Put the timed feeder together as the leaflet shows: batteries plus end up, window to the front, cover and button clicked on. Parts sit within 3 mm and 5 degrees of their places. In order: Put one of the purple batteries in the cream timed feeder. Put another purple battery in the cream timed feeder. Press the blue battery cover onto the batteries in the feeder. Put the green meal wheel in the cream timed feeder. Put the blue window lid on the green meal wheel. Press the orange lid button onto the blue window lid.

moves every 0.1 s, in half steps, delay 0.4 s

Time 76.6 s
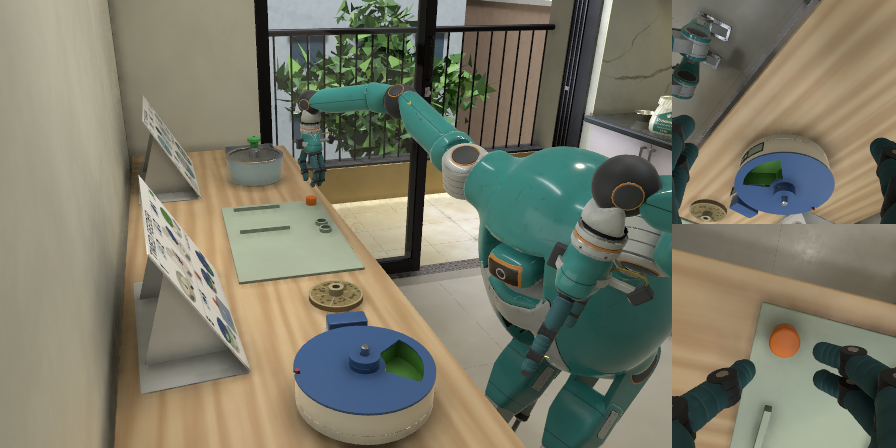C523 R480647685500600500555500416043t500470645i512530647m488530646e543579646 L574614421481597513443500418126t500575645i512426647m488426647e655578399

R500544500
R500538500
R500526500
R500514500
hold
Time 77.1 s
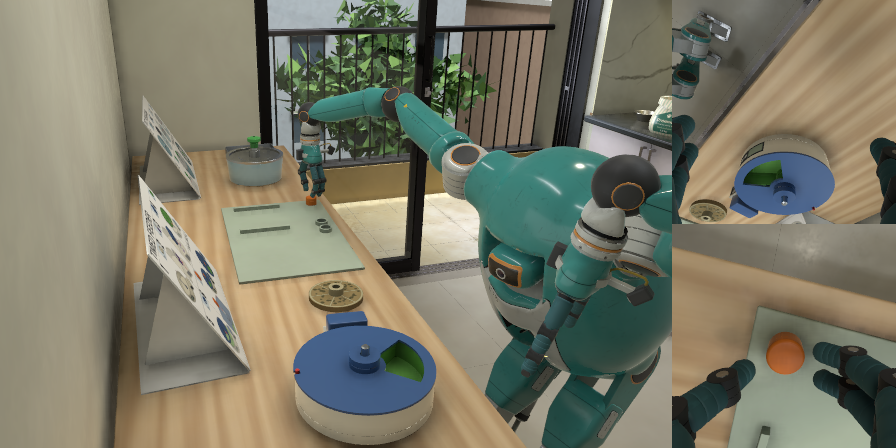C523 R480656685500600500555500417043t500470645i512530647m488530646e541581645 L574614421481597513443500418126t500575645i512426647m488426647e655578399

hold
Rt500504500i500495499m500496500
Rm500495500
Rt500504500i500495500
Rt500504500i500496500m500496500
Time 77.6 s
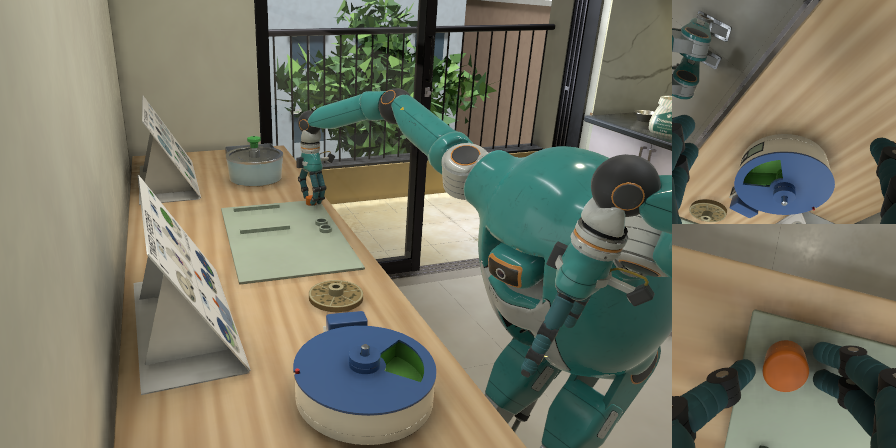C523 R480661685500600500555500417043t500470645i512530647m488530646e540582645 L574614421481597513443500418126t500575645i512426647m488426647e655578399

Rt500504500i500496500m500496500
Rt500504500i500495500m500496500
Rt500504500m500496500
Rt500499500i500501500m500499500
Rt500509497i500493498m500493498
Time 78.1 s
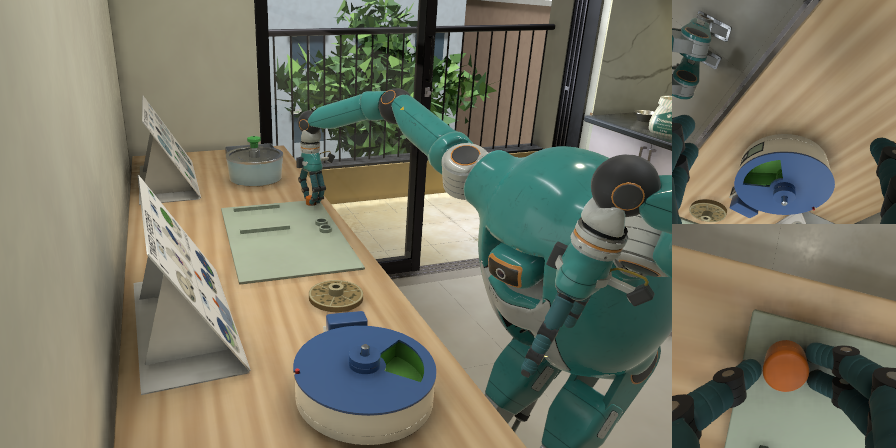C523 R480661685500600500555500417032t500475645i512524646m488524646e540582645 L574614421481597513443500418126t500575645i512426647m488426647e655578399

Rt500519493i500486495m500486495
Rt500526488i500480492m500480492
Rm500481493
Rt500524489i500480493m500480493
hold
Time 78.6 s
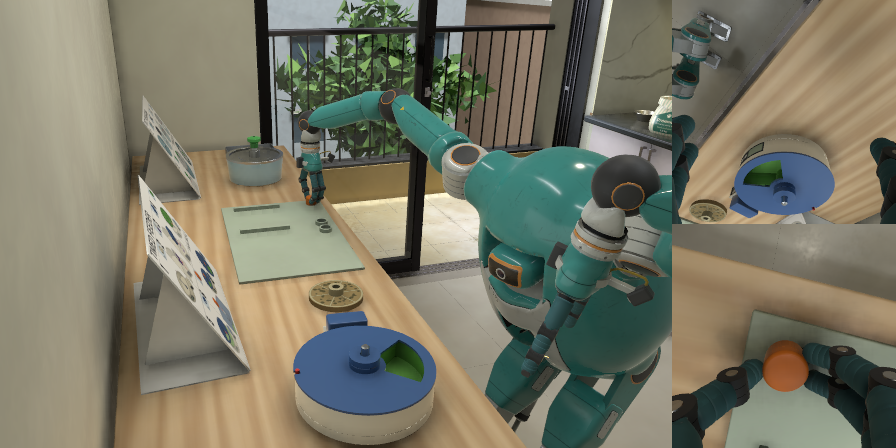C523 R480661685500600500555500417027t500478645i512521646m488521646e540582645 L574614421481597513443500418126t500575645i512426647m488426647e655578399

hold
R501472498t500518493i500484495m500484495
R502444492t500516494i500485495m500486495
R506436462500496500500
R511446425500490500500
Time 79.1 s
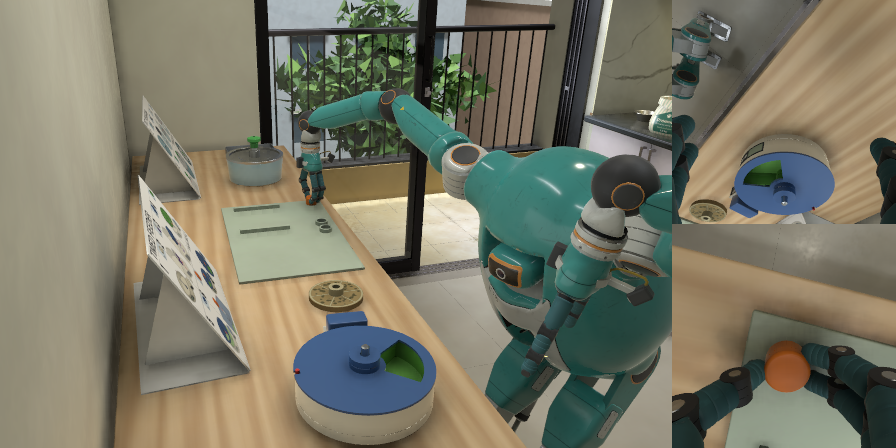C523 R480661685500600500555500417024t500480644i512521646m488521646e540582645 L574614421481597513443500418126t500575645i512426647m488426647e655578399

R514464400500486500500e562474513
R516480385500486500500t500518493m500485495
R516490377498484499500t500521492i500482494m500483494
R518492378498484499500t500523490i500480493m500481493
R518492378498484499500t500524489i500479492m500480492
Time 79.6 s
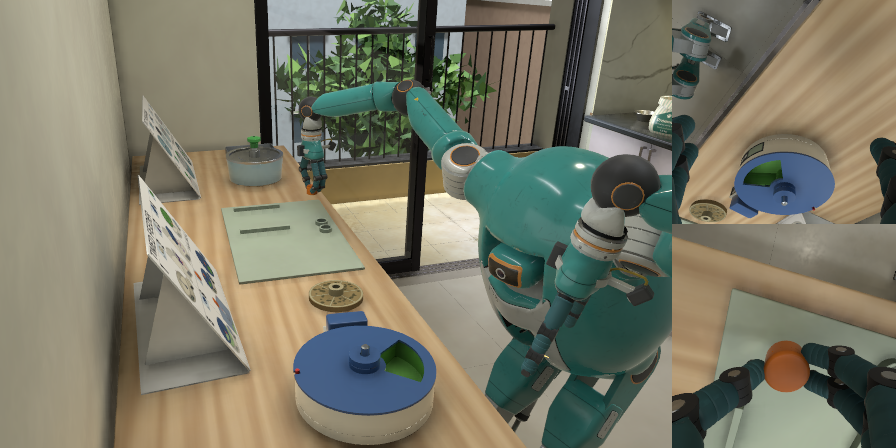C523 R482648674500600500559501419025t500479645i512521646m488521646e549577647 L574614421481597513443500418126t500575645i512426647m488426647e655578399

R518492378498482499500i500480492
R519494379498482499500
R518494378498482499500
R518492378498480499500e478508499
R518492378498480499500e467514497
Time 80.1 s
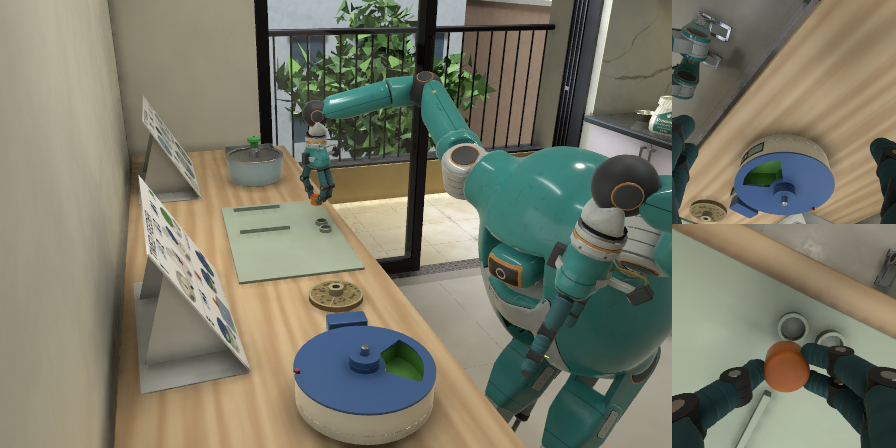C523 R486645641499600501570501429024t500479645i512520646m488521646e559572648 L574614421482597513443500418126t500575645i512426647m488426647e655578399

R517492380498480499500t500522491i500482493m500482494
R517492380498480499500t500523490i500481493m500481493
R517492380498480499500t500522491i500482493m500482494
R517492380498480499500t500519492i500484494m500484494
R517492380499480497500t500517494i500486495m500486496
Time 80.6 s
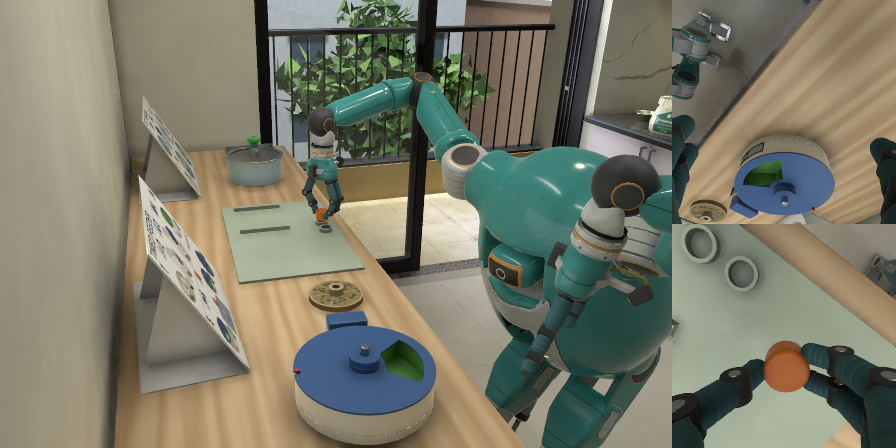C523 R491643608499600501582501443024t500479644i512520646m488521646e555572647 L574614421482597513443500418126t500575645i512426647m488426647e655578399

R517492380498480499500
R517492380498480499500
R518492378500480500500
R517492380500480500500e402532413
R517490380498480499500
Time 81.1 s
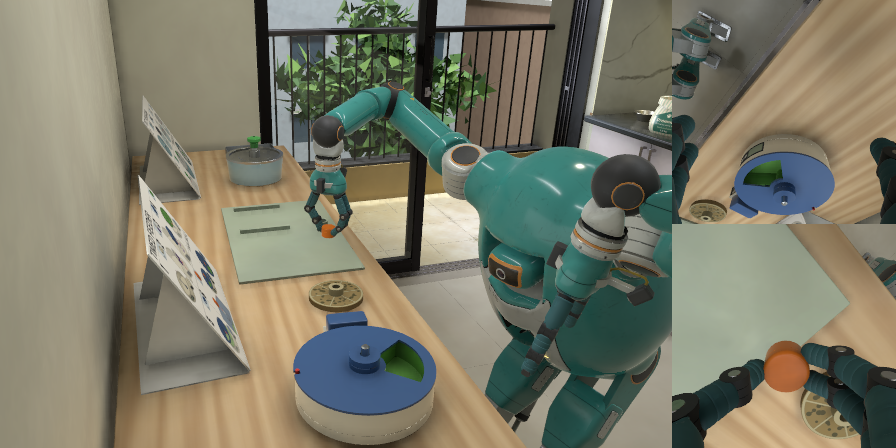C523 R495641576500600501591500459025t500479645i512520646m488521646e536578641 L574614421481597513443500418126t500575645i512426647m488426647e654578399

R517490380498480499500
R518492378500480500500
R518492378500480500500e445512380
R517492380499480502500
R517492380497480501500t500519493i500485495m500485495
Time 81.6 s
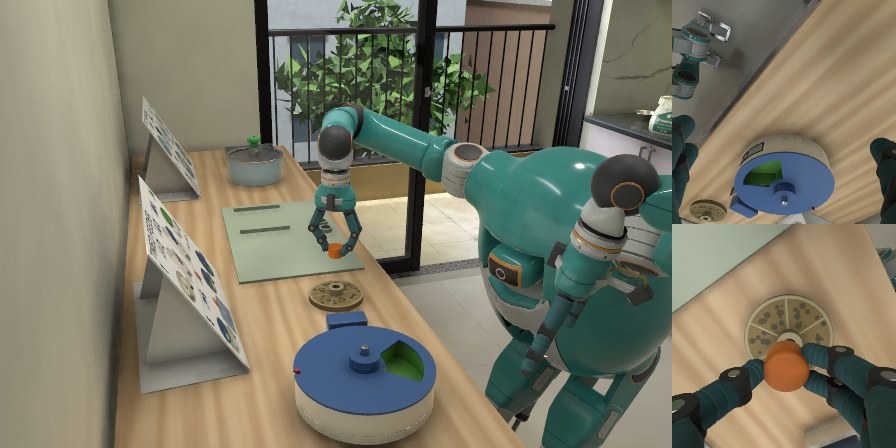C523 R500638543500600500597500477025t500479645i512520646m488521646e509587620 L574614421481597513443500418126t500575645i512426647m488426647e654578399

R518492378498482499500t500520492i500484494m500484494
R518492378498482499500t500521491i500483494m500483494
R517492380499482502500t500522490i500482493m500482493e506496378
R517492380499484502500t500525489i500480492m500480492e516490385
R518490378497484501500t500524489e526490383
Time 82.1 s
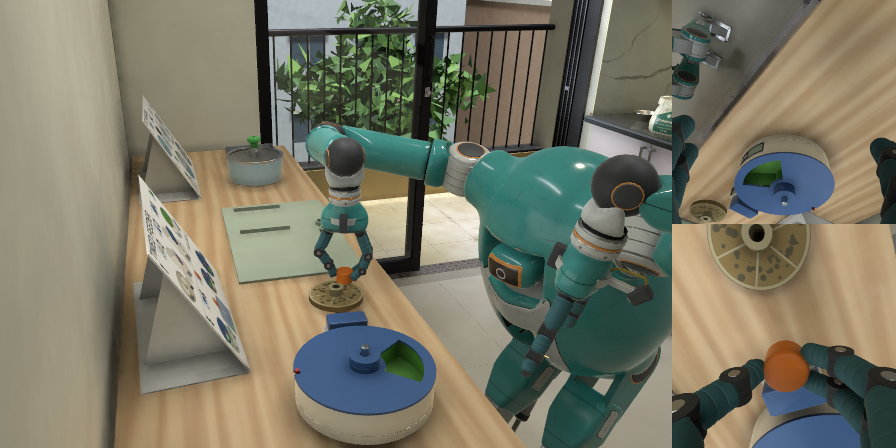C523 R505636510500600500600500495025t500479645i512520646m488521646e495591586 L574614421482597513443500418126t500575645i512426647m488426647e655578399

R515492379497486501500e536494382
R514494384499486502500e544496392
R512496403499488502500e545492411
R509500429497492501500
R504500461497496501500
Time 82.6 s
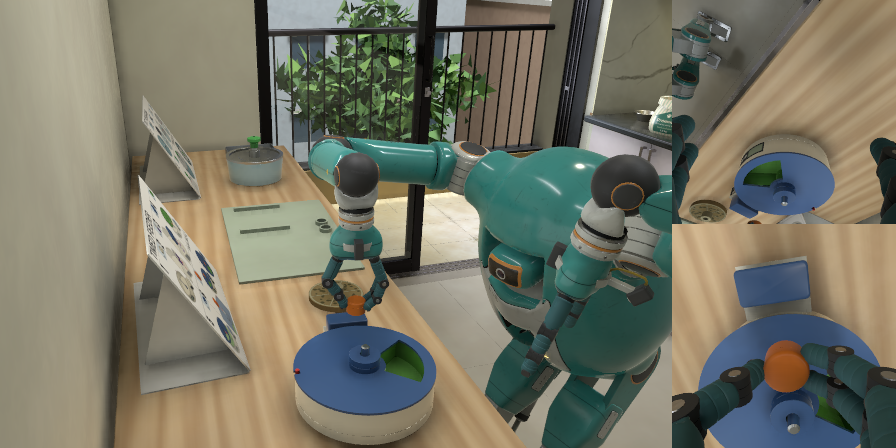C523 R509634477501600500599499511024t500479645i512520646m488520646e498590552 L574614421482597513443500418126t500575645i512426647m488426647e654578399

Rt500522491i500482494m500482494
Rt500517494i500486496m500486496
Ri500486495
Rm500486495
R500504500
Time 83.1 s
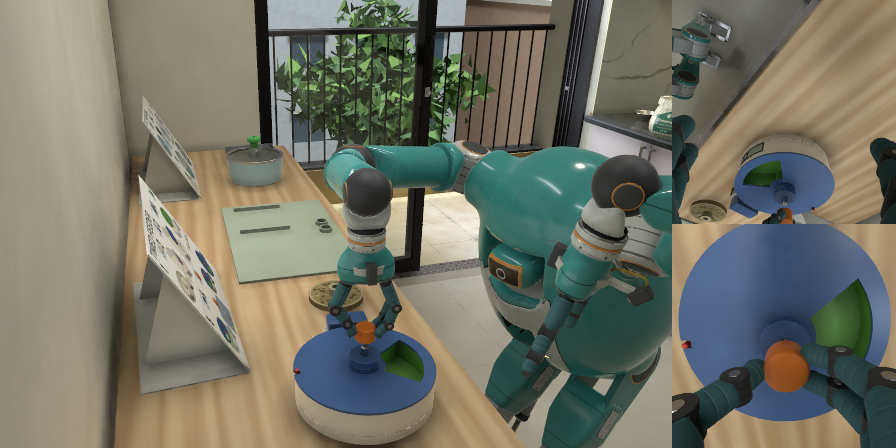C523 R512633457500600500598500519024t500479645i512520646m488521646e508589531 L574614421481597513443500418126t500575645i512426647m488426647e655578399

R500508500501500498500
R500512500
R500512500499500497500
R500512500
R500510500
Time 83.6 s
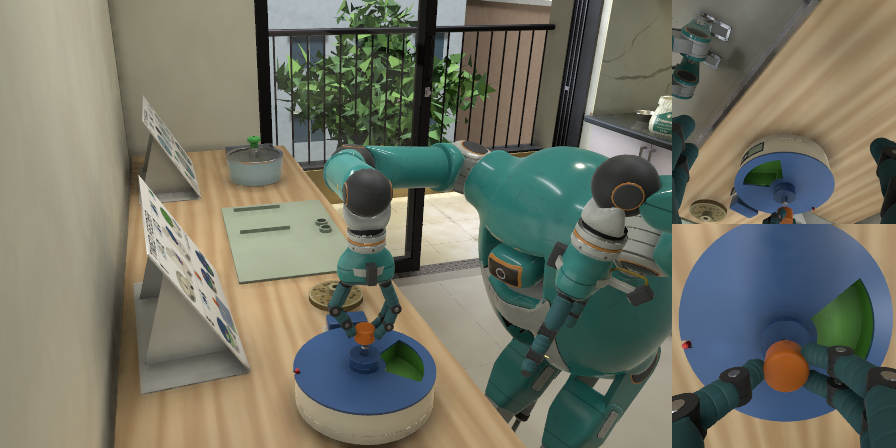C523 R512634457500600500598500519025t500479645i512520646m488521646e508589531 L574614421481597513443500418126t500575645i512426647m488426647e655578399

R500512500
R502512501
R502512501
R500514500t500518493m500486495
R498512499
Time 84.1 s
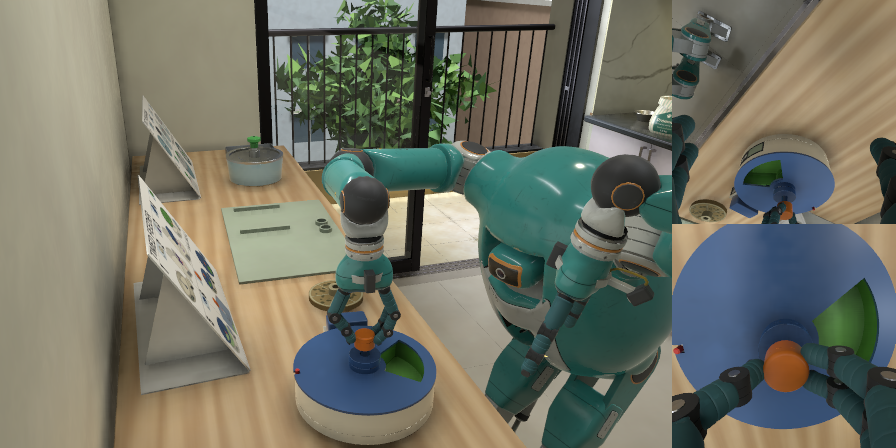C523 R512637457501600500598499519025t500479645i512520646m488521646e508591531 L574614421481597513443500418126t500575645i512426647m488426647e655578399

R500510500
R499508502t500517493
hold
Rt500520492i500484495m500484495
Rt500522491i500482494m500482494
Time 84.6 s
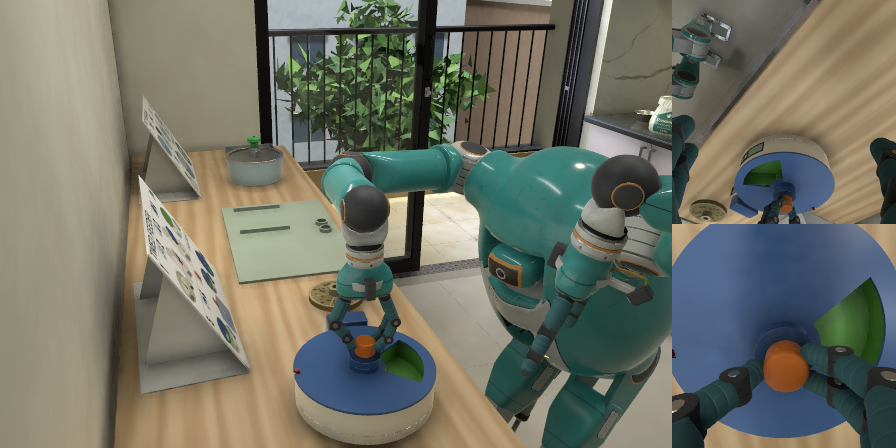C523 R512640457502600500598498519025t500479645i512520646m488521646e507593531 L574614421481597513443500418126t500575645i512426647m488426647e655578399

Rt500525489i500480492m500480492
R500506500
R500512500
R500516500
R497520501
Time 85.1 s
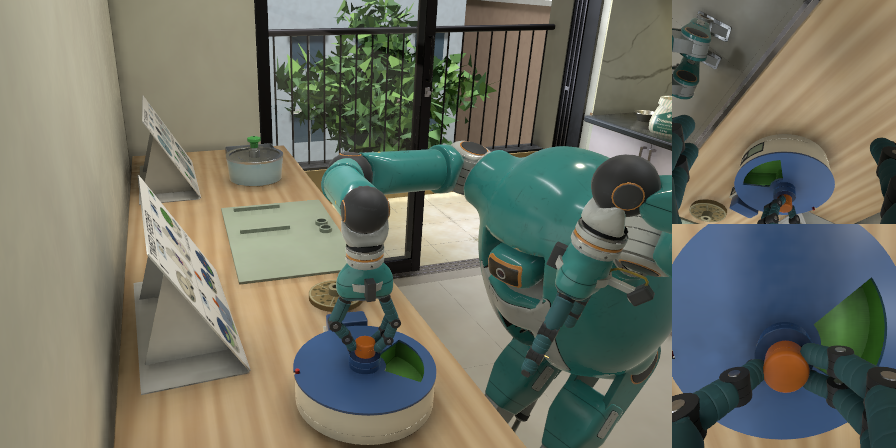C523 R512641457501600500598499519024t500479645i512520646m488520646e507594531 L574614421481597513443500418126t500575645i512426647m488426647e655578399

R497520501
hold
hold
hold
R499512502
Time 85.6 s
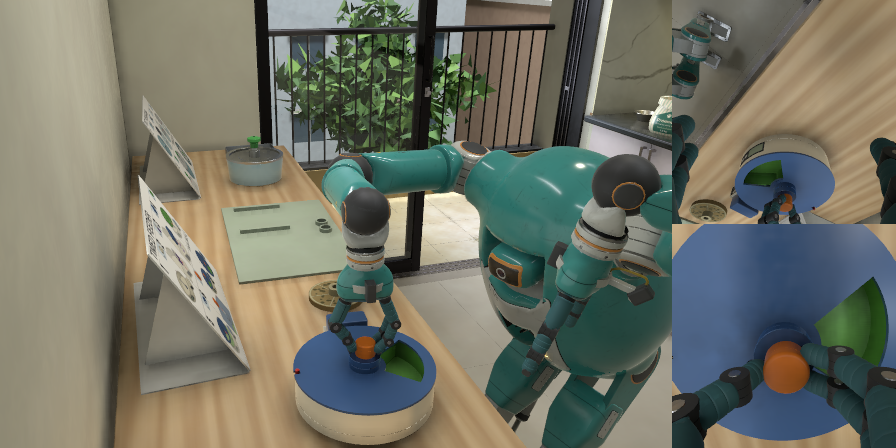C523 R512641457501600499598499519024t500479645i512520646m488520646e507594531 L574614421481597513443500418126t500575645i512426647m488426647e655578399

R499508502
R497504501
R497500501
R499496502
R499492502
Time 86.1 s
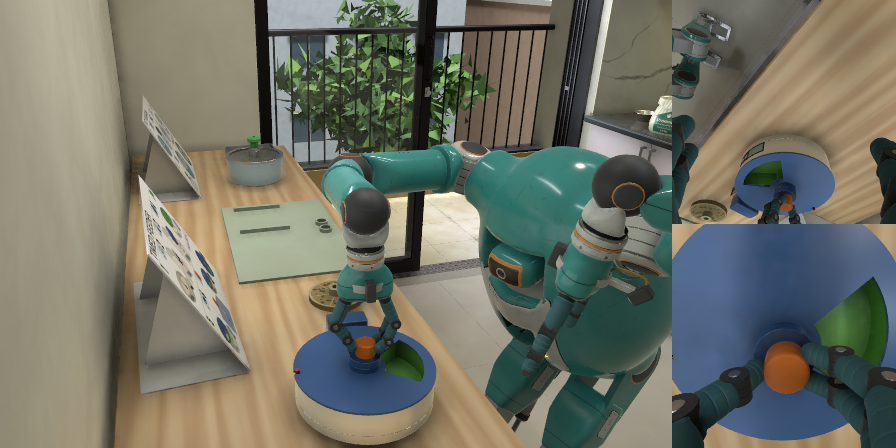C523 R512641457501600499598499519024t500479644i512520646m488520646e507594531 L574614421481597513443500418126t500575645i512426647m488426647e655578399

hold
R500500500
hold
hold
hold
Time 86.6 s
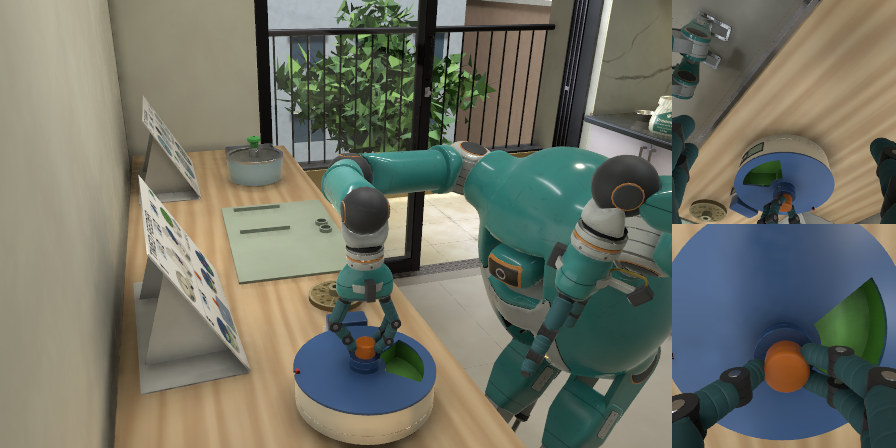C523 R512641457502600500598498519024t500479645i512520646m488521646e507594531 L574614421481597513443500418126t500575645i512426647m488426647e655578399

hold
hold
R499500502t500517493i500486495m500486495
Rt500505499i500496499m500496499
Rt500499500i500501500m500501500
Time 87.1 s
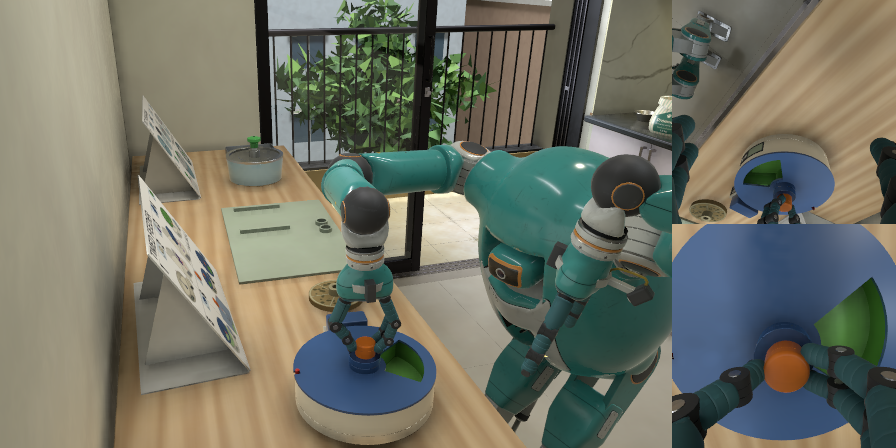C523 R512641457502600500598499519024t500479645i512520646m488521646e507594531 L574614421481597513443500418126t500575645i512426647m488426647e655578399

Rt500498500i500502500m500502500
Rt500497500i500503500m500503500
Rt500496500i500504500m500504500
Rt500495500i500506500m500505500
Rt500495500
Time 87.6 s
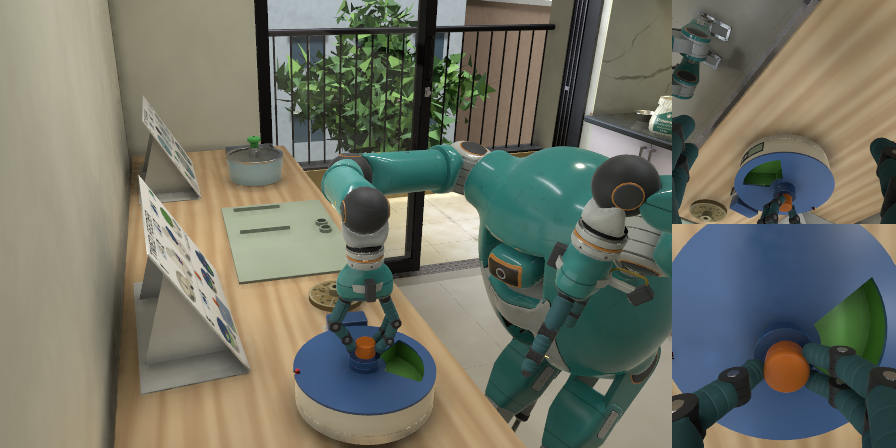C523 R512641457501600500598499519028t500477645i512522646m488522646e507594531 L574614421481597513443500418126t500575645i512426647m488426647e655578399

Ri500503500
hold
R500494500
R500476500
R500454504t500494500i500506500m500506500
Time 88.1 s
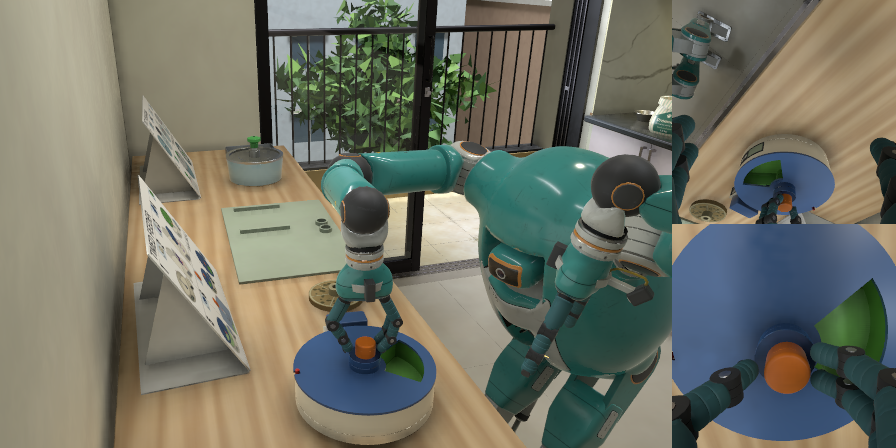C523 R512641458501600500598499519040t500471645i512528646m488528646e507594531 L574614421481597513443500418126t500575645i512426647m488426647e655578399

R505432519t500491500i500509500m500509500
R510420534502500501500e496452523
R515418550i500505500e491436539
R518422561502500501500e493426556
R519424567e494432559
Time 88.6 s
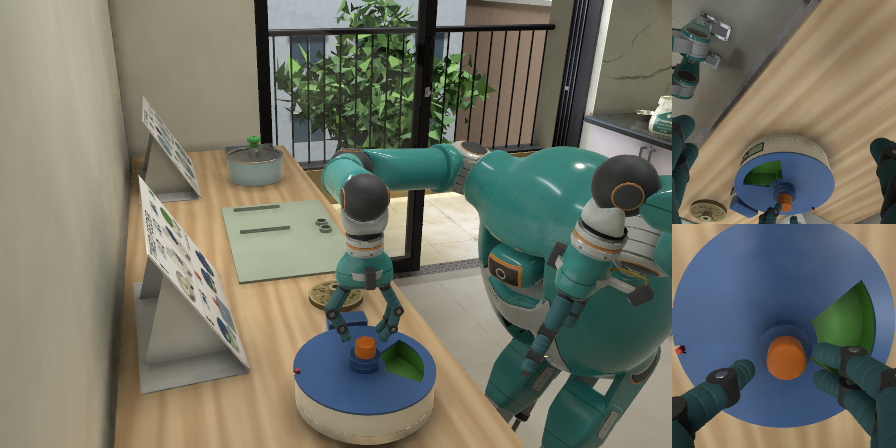C523 R512634458502600500598499519046t500468645i512531646m488531646e507591531 L574614421481597513443500418126t500575645i512426647m488426647e655578399

R518432564502500501500e499438557
R514444552e502446552
R510466538e501470533
R507484520e500488516
hold
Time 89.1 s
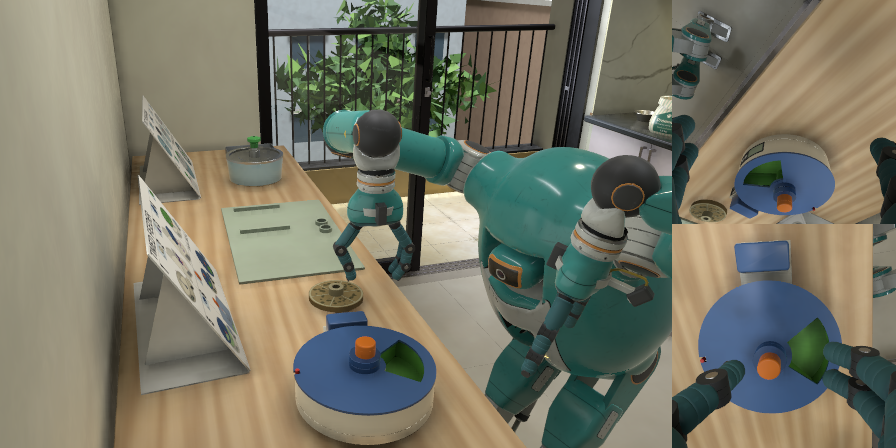C523 R517612473500600500598500519059t500462645i512537646m488537646e505575543 L574614421481597513443500418126t500575645i512426647m488426647e654579399

R500500500
R498500499
hold
hold
hold
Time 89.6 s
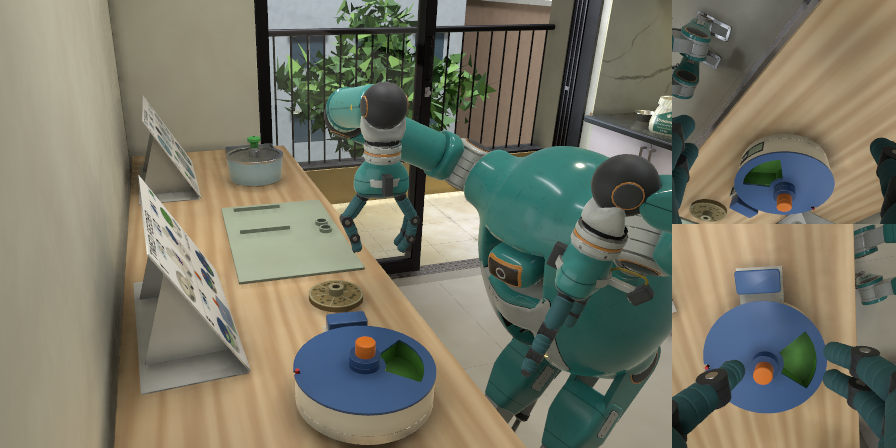C523 R519606480500600500598500519059t500462645i512537646m488537646e506567551 L574614421481597513443500418126t500575645i512426647m488426647e655578399

hold
hold
hold
hold
hold
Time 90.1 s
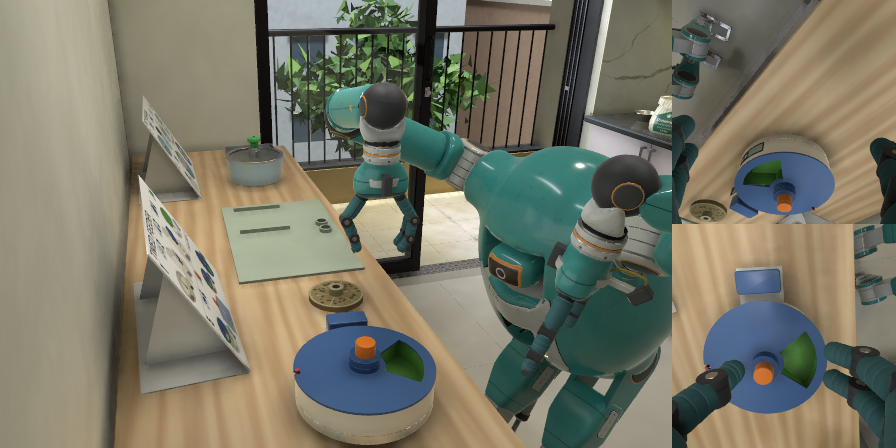C523 R518606480500600501598500519059t500462645i512537646m488537646e506567551 L574614421481597513443500418126t500575645i512426647m488426647e655578399

hold
hold
hold
hold
hold
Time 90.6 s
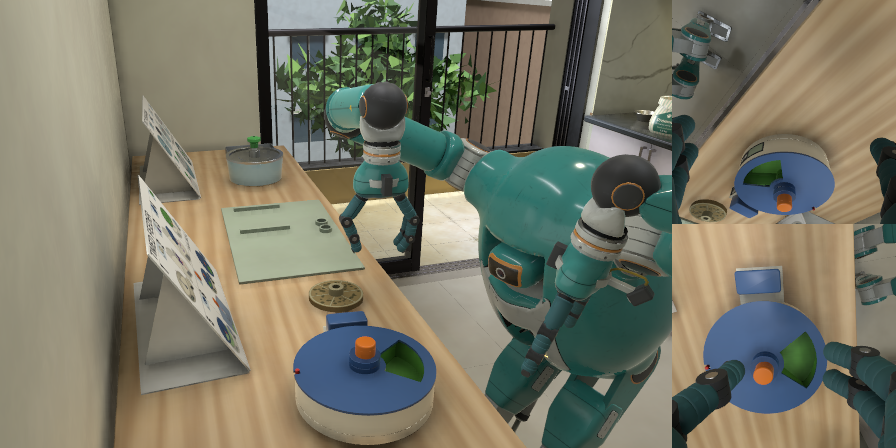C523 R518606480500600501598500519059t500462645i512537646m488537646e506567551 L574614421481597513443500418126t500575645i512426647m488426647e655578399

hold
hold
hold
hold
hold
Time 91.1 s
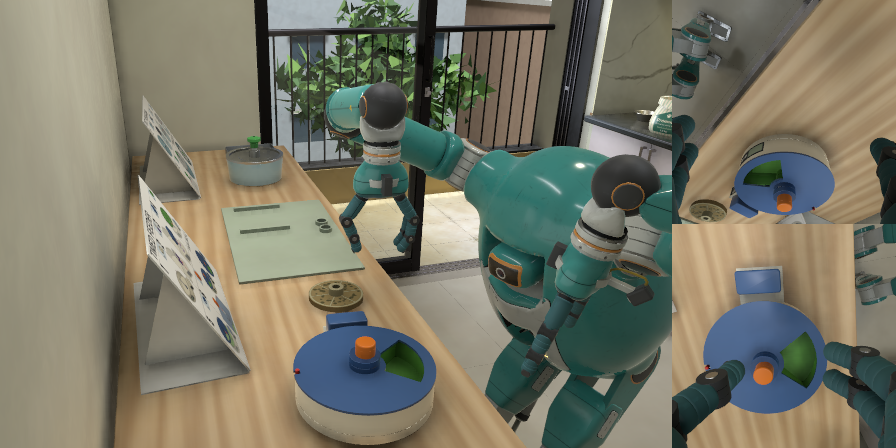C523 R518606480500600501598500519059t500462645i512537646m488537646e506567551 L574614421481597513443500418126t500575645i512426647m488426647e655578399

done
